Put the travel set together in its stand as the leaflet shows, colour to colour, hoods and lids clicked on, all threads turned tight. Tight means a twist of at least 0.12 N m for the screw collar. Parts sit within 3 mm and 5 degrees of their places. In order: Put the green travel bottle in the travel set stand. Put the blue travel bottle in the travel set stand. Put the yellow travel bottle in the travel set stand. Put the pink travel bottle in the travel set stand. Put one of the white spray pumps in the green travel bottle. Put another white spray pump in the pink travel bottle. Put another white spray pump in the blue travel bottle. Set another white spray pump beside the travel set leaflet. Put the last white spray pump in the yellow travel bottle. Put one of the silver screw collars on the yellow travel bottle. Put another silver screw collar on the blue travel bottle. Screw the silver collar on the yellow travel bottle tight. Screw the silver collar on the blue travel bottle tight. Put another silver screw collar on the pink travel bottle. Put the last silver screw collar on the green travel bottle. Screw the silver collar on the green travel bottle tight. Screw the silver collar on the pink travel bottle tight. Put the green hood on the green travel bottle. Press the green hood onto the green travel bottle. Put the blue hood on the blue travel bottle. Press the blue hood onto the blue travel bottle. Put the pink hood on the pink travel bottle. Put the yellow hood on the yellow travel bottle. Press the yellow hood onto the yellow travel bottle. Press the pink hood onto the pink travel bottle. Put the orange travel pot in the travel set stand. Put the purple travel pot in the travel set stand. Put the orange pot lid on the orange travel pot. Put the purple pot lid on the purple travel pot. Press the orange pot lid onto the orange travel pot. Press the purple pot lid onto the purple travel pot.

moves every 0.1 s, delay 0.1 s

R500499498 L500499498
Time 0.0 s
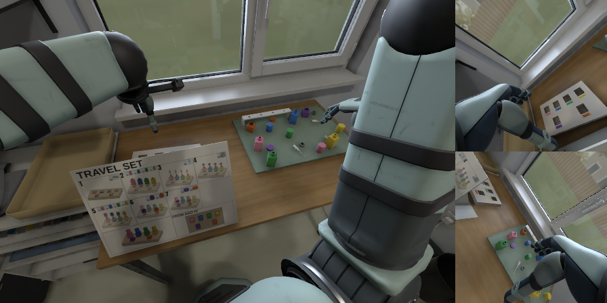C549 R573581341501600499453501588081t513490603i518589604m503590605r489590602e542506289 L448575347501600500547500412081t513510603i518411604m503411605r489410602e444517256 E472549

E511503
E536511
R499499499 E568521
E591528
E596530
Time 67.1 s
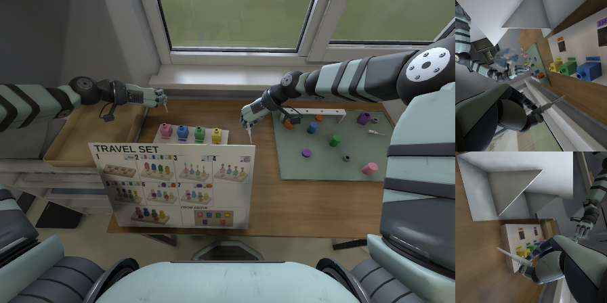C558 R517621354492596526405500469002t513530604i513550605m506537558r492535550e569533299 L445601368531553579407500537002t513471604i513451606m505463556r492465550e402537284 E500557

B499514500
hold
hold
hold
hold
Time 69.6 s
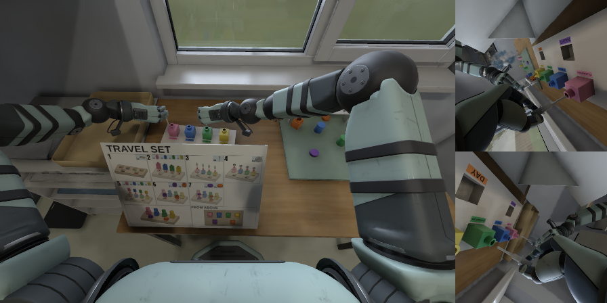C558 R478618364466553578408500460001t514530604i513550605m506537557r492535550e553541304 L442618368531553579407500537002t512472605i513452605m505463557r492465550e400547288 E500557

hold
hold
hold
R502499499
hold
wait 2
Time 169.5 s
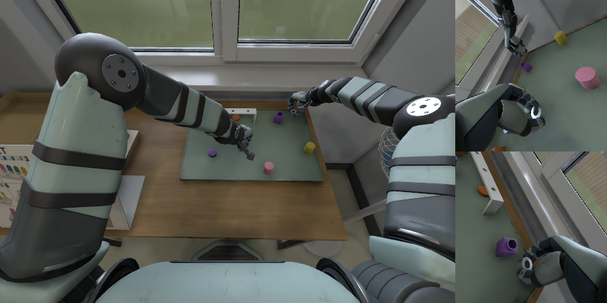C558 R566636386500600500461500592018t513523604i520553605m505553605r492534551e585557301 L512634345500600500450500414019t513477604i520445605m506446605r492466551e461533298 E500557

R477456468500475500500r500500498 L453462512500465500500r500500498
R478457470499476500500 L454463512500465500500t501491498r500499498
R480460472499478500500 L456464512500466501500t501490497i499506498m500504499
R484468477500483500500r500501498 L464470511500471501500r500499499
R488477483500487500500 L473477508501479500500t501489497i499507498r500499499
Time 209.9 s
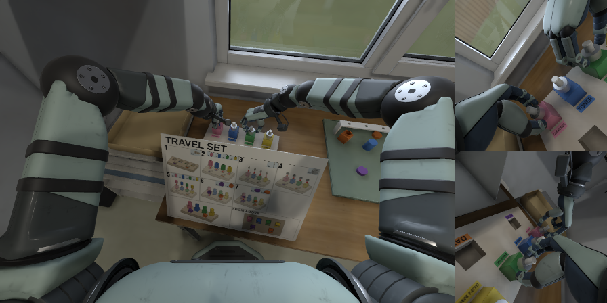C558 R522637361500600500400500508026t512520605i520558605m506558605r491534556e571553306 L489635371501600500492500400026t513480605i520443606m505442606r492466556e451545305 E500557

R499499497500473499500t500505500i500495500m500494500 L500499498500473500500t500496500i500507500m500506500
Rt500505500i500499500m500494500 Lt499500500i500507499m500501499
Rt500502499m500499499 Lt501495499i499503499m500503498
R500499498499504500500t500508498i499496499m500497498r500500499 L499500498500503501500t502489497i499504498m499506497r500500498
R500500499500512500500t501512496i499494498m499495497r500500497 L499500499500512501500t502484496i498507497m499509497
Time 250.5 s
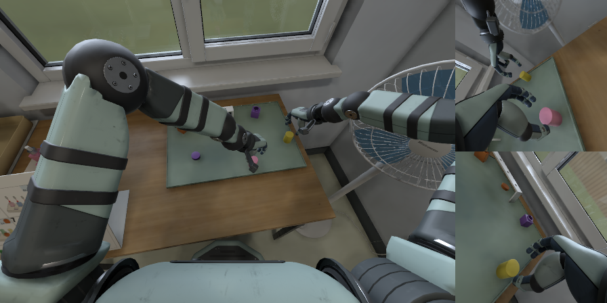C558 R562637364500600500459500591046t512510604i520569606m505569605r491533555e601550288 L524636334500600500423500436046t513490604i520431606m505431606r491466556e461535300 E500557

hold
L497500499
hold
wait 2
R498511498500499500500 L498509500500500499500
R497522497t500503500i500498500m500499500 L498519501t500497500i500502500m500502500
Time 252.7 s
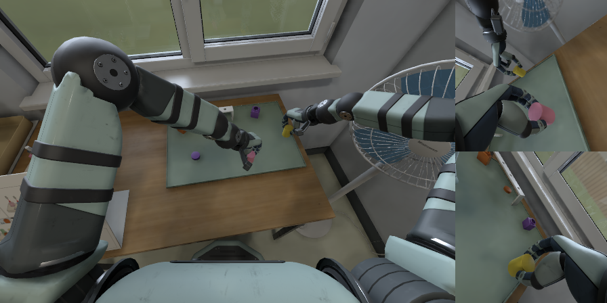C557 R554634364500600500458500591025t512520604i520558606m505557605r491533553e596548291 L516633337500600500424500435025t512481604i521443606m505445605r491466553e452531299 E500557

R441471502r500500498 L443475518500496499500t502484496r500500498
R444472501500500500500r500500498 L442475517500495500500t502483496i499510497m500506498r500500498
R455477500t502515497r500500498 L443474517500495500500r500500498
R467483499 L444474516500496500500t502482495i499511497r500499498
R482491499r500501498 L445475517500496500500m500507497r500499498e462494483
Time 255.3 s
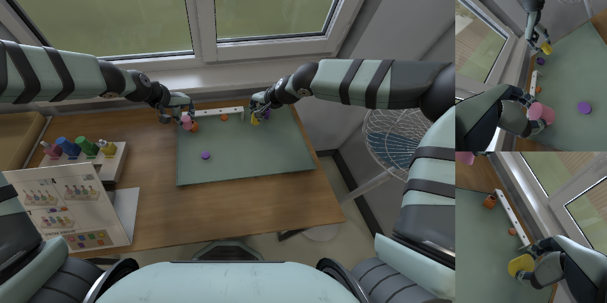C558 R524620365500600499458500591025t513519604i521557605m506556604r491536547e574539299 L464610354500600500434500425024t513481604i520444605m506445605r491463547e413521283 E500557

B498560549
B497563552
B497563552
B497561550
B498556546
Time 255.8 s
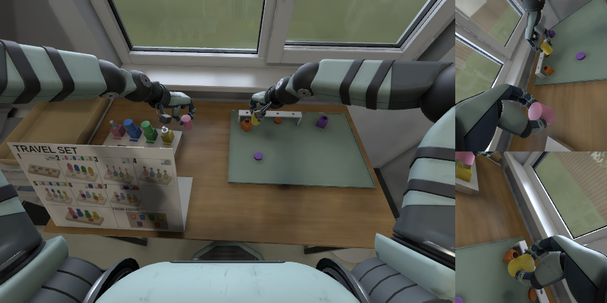C558 R525620364500600499458501591025t513519604i521557605m506556604r491536547e581539297 L465610354500600500434500425024t513481604i520444605m506445605r491463547e419521284 E500557

B498548540
B499539533
B499528524
B500516513
hold
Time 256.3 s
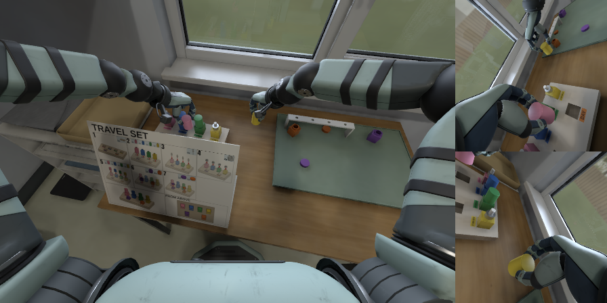C558 R526620365501600499458501591025t513519604i521557605m506556604r491536547e582539297 L466610354501600500434500425024t513481604i520444605m506445605r491463547e421521285 E500557

hold
hold
L499500499
hold
hold
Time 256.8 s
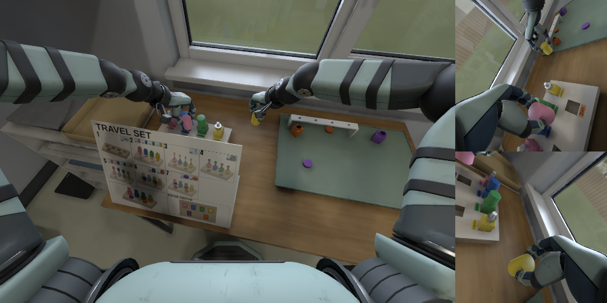C558 R525620365500600499458501591025t513519604i521557605m506556604r491536547e580539298 L465610354500600500434500425024t513481604i520444605m506445605r491463547e419521285 E500557

hold
hold
hold
hold
R489497499 L492500508500499500500
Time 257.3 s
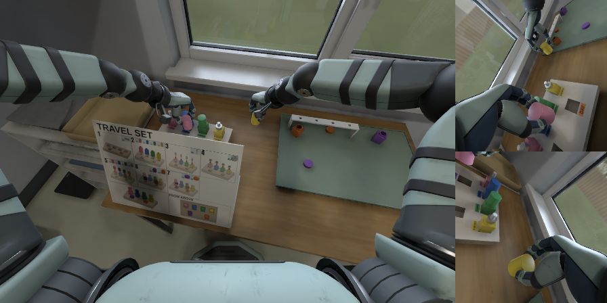C558 R525620365500600499458501591025t513519604i521557605m506556604r491536547e580539297 L465610354500600500434500425024t513481604i520444605m506445605r491463547e419521285 E500557

R476495500500499500500 L483501519500497500500
R463493502500498500500 L473503530499495500500
R455492502499498501500 L467504536499494500500
R450490502499498501500 L464504540499494499500
R450490502500498501500 L464503540499493499500m499507498
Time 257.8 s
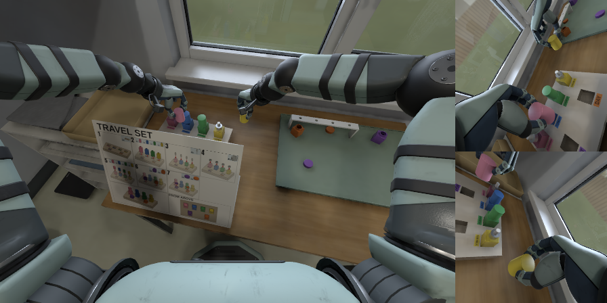C558 R509617366499600498456501590025t513519604i521557605m506556604r491536547e566538301 L453612367500600498440499420024t513481604i520444605m506445605r491463547e418529291 E500557

R455493501500498501500 L467505536499494500500
R464500500t500515496i498491498m499495499 L474508529500495500500
R479509500 L485514517
R493515499 L495517506
R501511499 L501512500
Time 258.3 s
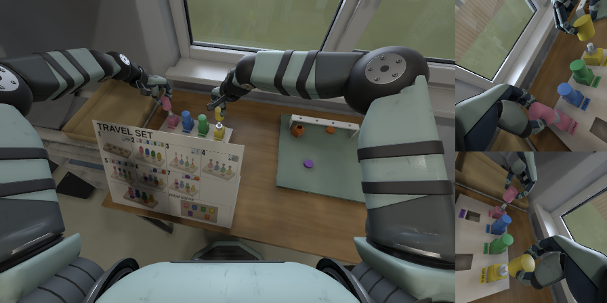C558 R491617366499600498454501589025t512520604i520557605m505557605r491536547e554540303 L440616382502600497446498416024t513481604i520443605m505446605r491463547e419539297 E500557

hold
hold
hold
hold
hold
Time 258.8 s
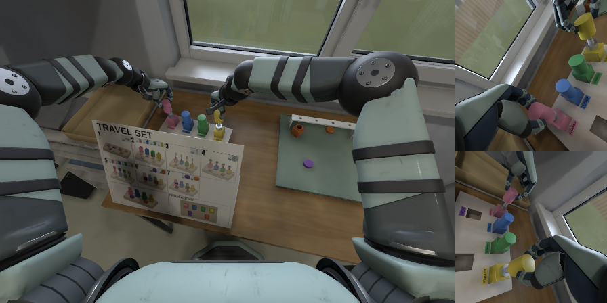C558 R490620366498600498454501589025t512520604i520557606m505557605r491536547e553541304 L440620382501600497446498416024t513481604i520443605m505446605r491463547e419541298 E500557

hold
hold
hold
R502499498
hold
R502499499
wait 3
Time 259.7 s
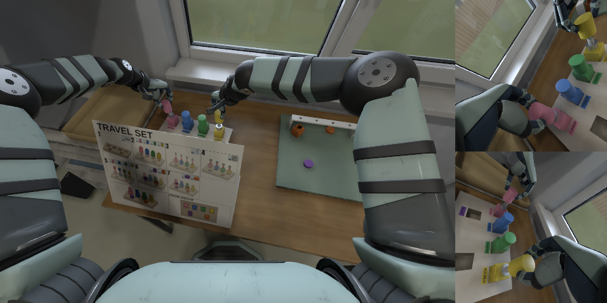C558 R491620366498600498454501589025t512520604i520557606m505557605r491536547e553541304 L440620382501600497446498416024t513481604i520443605m505446605r491463547e419541298 E500557

Rt503514497m500493498
hold
hold
R500505497e501508503 L502504500500500501500
R499511496501499500500 L503509502500500502500
R499516497t501515496m500495498 L503512502
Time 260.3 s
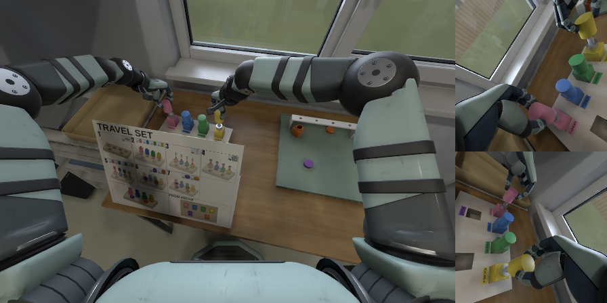C558 R491621366498600498454501589025t513519604i520557606m505556605r491536547e554542305 L440620383501600497446498416024t513481604i520443605m505446605r491463547e419541298 E500557

R500516499 L502512500
R501514499 L500510498t502479493i498513496
R501510499 L500508498
R501505499
L501502498
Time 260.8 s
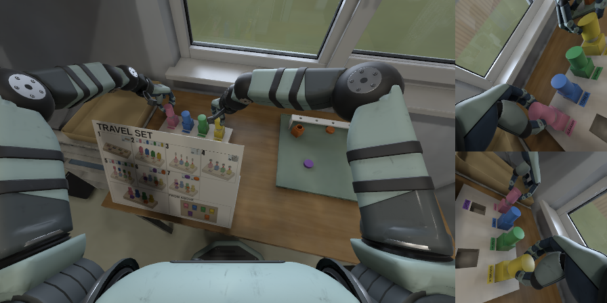C558 R490628366498600499453500588026t513519604i520557606m505556605r491536547e553546306 L440626383500600497446498416024t513481604i520443605m505445605r491463547e420545300 E500557

hold
hold
R501505498t500512497i499493498m500496498 L501503499t501484496i499510497m500505498
R501509498t500504499i500498499m500499499 L501508499t500494499i500504499m500502499
R501508499t501500500i500501500m500501500 L501507499t500501500i499500500m500499500
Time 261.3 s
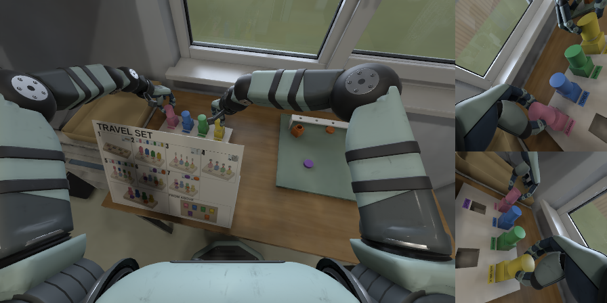C558 R490629366498600499453500588026t513518604i520557606m505556605r491536547e553547306 L440627383500600497447498416025t512481604i520443606m505445605r491463547e420546301 E500557

Rt501500500 Li499499500
Rt500499500i500501500m500501500 Lt501500500m500499500
R501498498i500501500m500501500 L501498498t501500500i500499500
R501495498501501499500t500497500i500503500m500503500 L501495498501500500500t500502500i500497500m500497500
R500491499t500495500i500507500m500507500r500499502 L501491497503500500500t500506500i500493500m500491500r500501502
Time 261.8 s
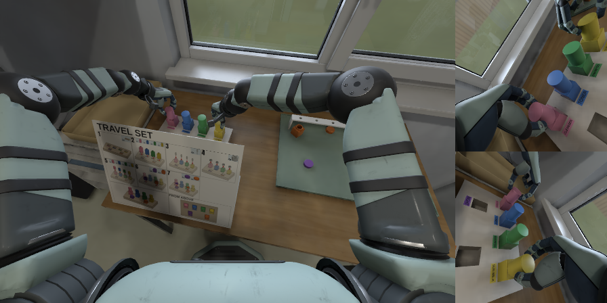C558 R490631366498600499453500588030t513516604i520560606m505558605r491536547e553548307 L440629383500600497446498416029t513484604i520441606m505443606r491463547e420547301 E500557

R499488499501500499500t500496500i500505500r500498505 L501488496t500505500r500502505
R500488499t499504500i500496500m501498500r500498508 L501489496t500497500i500504499m501504499r500503509
R501491498t499507500i500494500 L501492497t500493500i500506499m501506499
R501494499i500494500 L501494499i500506500m500506500
Rt500505500i500494500m500495500 Lt500495500i500504500m500505500
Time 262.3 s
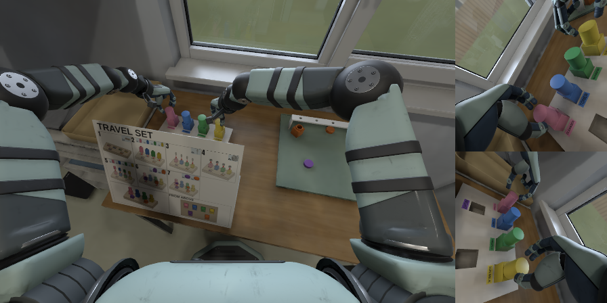C558 R490627366500600500453500588030t512517605i520560606m506560605r491534555e552545306 L440625383500600500446500416030t513483604i520440605m506442605r491467555e419543299 E500557

Rt500504500i500494500m500495500 Lt500496500i500504500m500505500
Rt500504500i500493500 Lt500496500i500505500m500505500
Rt500505500i500493500m500495500 Lt500496500i500505500m500505500
Rt500505500i500493499m500495500 Lt500496500i500505500m500505500
R501500499t500505500i500493499m500495500 L501500498t500496500i500505500m500505500
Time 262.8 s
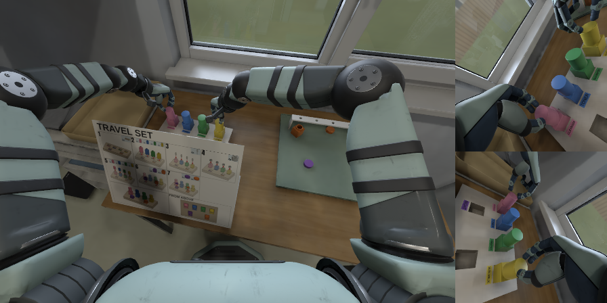C558 R490626366500600500453500588018t512523605i520551606m506554605r491534555e552545305 L440624383500600500446500416018t513478604i520446605m505448605r491467556e419543299 E500557

Rt500505500i500494500m500495500 Lt500496500i500505500m500505500
R501501499t500505500i499495500m500495500 Lt500496500i500505500m500505500
R501501499t500505500m500495500 L501500499t500495500i500505500m500505500
R501501499t500505500m500495500 L501501499t500495500i500505500m500504500
R501501499t500505500i500499500m500495500 L501502499t500495500i500505500m500503500
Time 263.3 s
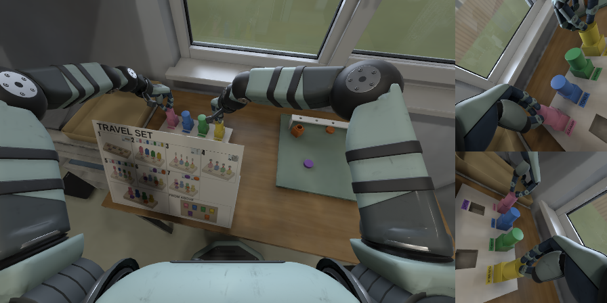C558 R490627366500600500453500588002t513530605i520543605m506546605r491534555e552545306 L440625383500600500447500416005t513472604i520453605m505455605r491467556e419543299 E500557

R501502499t500505500 L501502499t500495500
R501505498t500506498i500497499m499498499 L501504499t500495500
R501508499t501514495i498493498m499494497r500500498 L501506499t500497500
R501511499t502518492i498492496m499492495 L501509499t501491497i498505498m499504498r500499499
R501513500t503521490i497490495m499490494r500500497 L500512499t501487494i498507497m499506496r500500497
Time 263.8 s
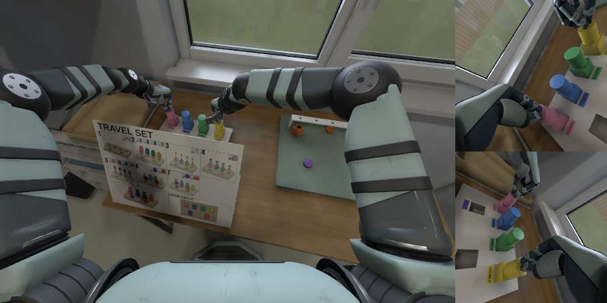C557 R490627366499600500453499589000t512535604i520541605m505542605r491534555e552546307 L440626383500600500447500416000t513466605i520458606m505458606r491467556e419544301 E500557

R501515501m499491495 L500514500t502481492i497509496m499509495
R502515502i496491496r500500498 L500514501t503480491i497509496m499509495r500500497
R501515501r500500498 L500515501
R502516501i497493497r500500498 Lr500500498
Rt503517492i499492496r500500498 L499515500m498506496r500500498
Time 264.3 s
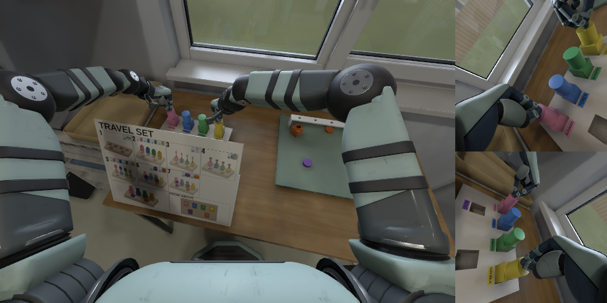C557 R489628368499600501453498588000t512539603i518540604m505540604r491534551e551547309 L440626385500600501446501416000t513463603i519459605m506461604r491466552e419546303 E500557

Rr500501498 Lr500500498
Rr500501498 Lr500500498
Ri497494497r500501498 Lr500499498
Lr500499498
Rr500501499
Ri498493497r500501499 Lr500499499
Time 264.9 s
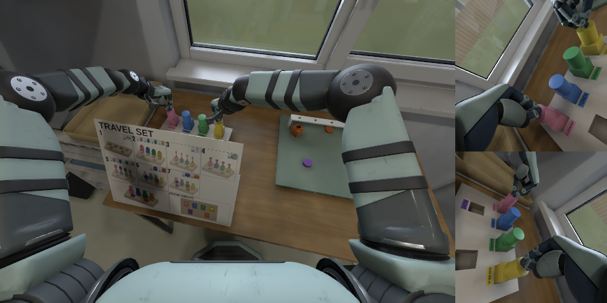C557 R489628368499600502454498589000t512540602i519538604m504540604r491536547e551547309 L440626385500600501446501416000t513463603i519459605m506462604r491465548e419546303 E500557

Lr500499499
hold
Lr500499499
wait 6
R502503499 L500504500
R504491499498500500500t503515493i498495498m500493496 L500492499498499501500
R514483499500505504500t501504497i499502500m500502499r500499502 L501479494499497501500
R529479495502511509500t500483502i501516502m501517502r500499504e538491495 L505467485501493500500
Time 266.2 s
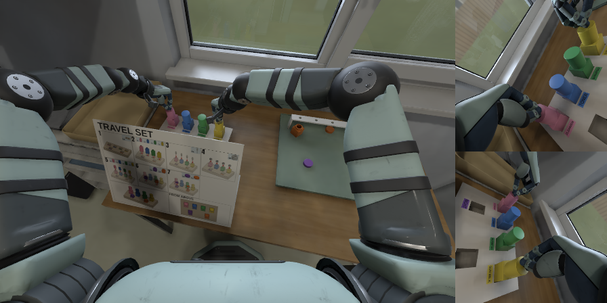C558 R490627366499600500454500589000t513541602i520539604m505540604r491536547e552545306 L441625383500600499447499415000t513463603i519459605m506462604r491464547e420544300 E500557

R547488491503517514500t500468503i501530502m501527502r501497506 L509465473501488500500e494466479
R559501493504521519500t500468503i500526501m500523502r501498506 L511471466500484500500
R563511495504523521500i499518499m500517500r500500505 L509481470500485501500
R562513497504523521500r500501503 L506489479500488501500
R562512496504523520500 L503495489
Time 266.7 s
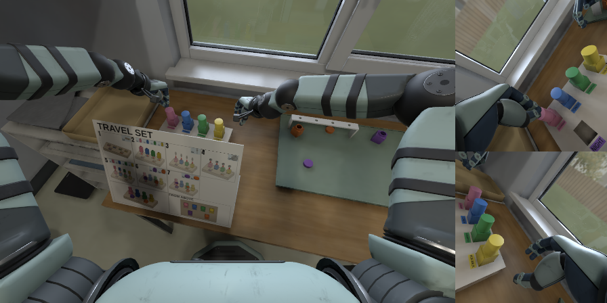C557 R516624365471595511489485598046t513510605i520569606m505568606r492534555e587549299 L444611371499600500467500405000t513463603i519458605m506461604r491464547e417525288 E500557

R562511495505523520500 Lt501490496i499507497m499503498r500499499
R561511494505523520500e550530466 Lt499499499i501502499m499499501r500499498
R561511494504524520500e543532465 Lt499500499i501501499m499498501r500500501
R561511494504524520500e535528465 Li500501500r500501503
R561510495505523520500 L500500499t500499499m499499500r500502504
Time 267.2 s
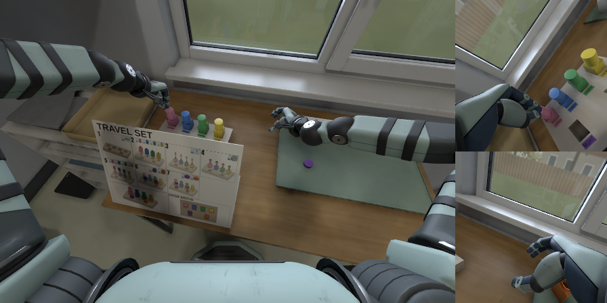C558 R547629364449579535537483591051t513508605i520571605m505571606r492534556e612563280 L444610369499600500471500404000t513464603i520458605m505460605r491463546e417524287 E500557

R560511495505523520500
R558511495505523520500 Lr500501502
R553512495504522519500
R545513497504519516500
R526517500503512510500 Li499502499
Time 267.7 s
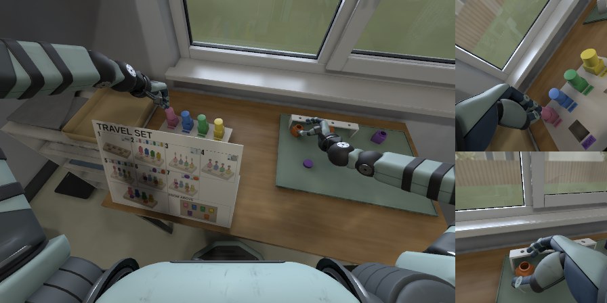C558 R577635363445556563574497567051t513508605i520571605m505571606r492534556e620571267 L444610369499600500470500404000t513465603i520458606m504459604r491465550e417525287 E500557

R508520502 Lm500501500
R498513502 Lt500498500
R498504501
Lm501500500
hold
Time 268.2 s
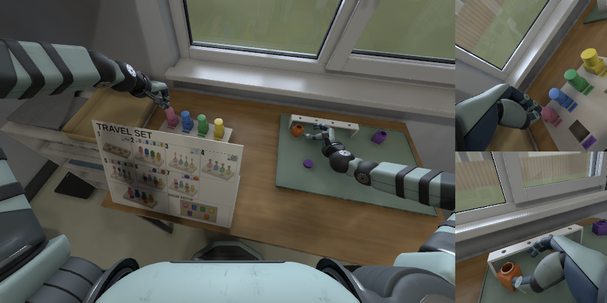C558 R581641364447551567579501562051t513508605i520571605m505571606r492534556e618574270 L444610369499600500470500404000t513465604i520458605m504460605r491465550e418524287 E500557

hold
Lt500498499
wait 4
R498500499
L499500499500499500500
hold
